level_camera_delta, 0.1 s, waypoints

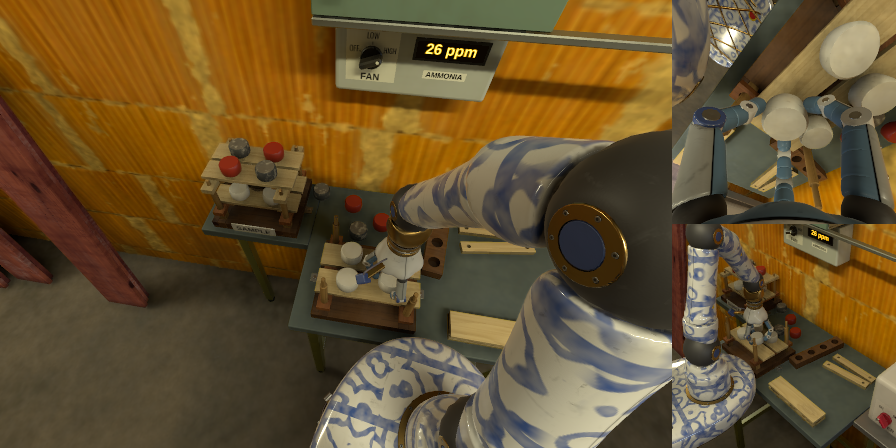R 120 627 291, 0 100 -1, -10 1 99, 49, tips 0 -32 146, 29 17 146, -28 17 146. Base. Head 18 55. Camera 1556, 0 82 57, 100 0 0

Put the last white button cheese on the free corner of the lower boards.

R500529501501499500486t500504499i494497499m505497498 B500500500
